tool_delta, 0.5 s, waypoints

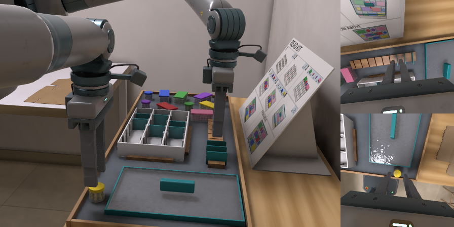R -133 371 645, 0 100 0, -10 0 -99, 45. L 131 364 863, 0 100 0, -10 0 -100, 16. Camera 1228, 1 35 94, 100 -4 0

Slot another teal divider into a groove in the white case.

R500500500 L500499533
